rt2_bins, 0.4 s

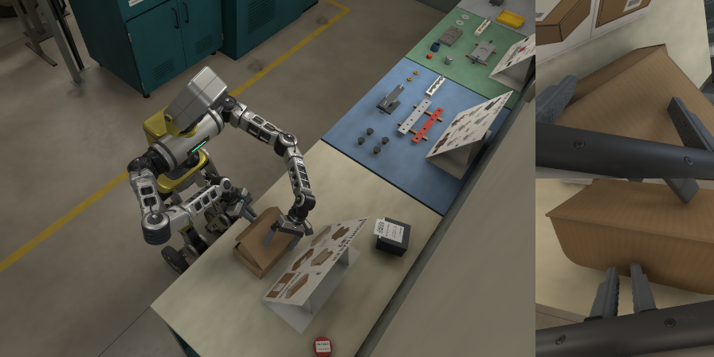R 424 -32 129, 56 23 -80, 38 -93 0, 16. L 570 -44 99, 0 -65 -76, -58 -62 53, 110. Base. Camera 877 -606 1444, -33 47 -82, 77 64 6

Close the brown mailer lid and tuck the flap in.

0 137 128 123 128 128 128 219 126 129 124 128 123 123 0 128 128 128
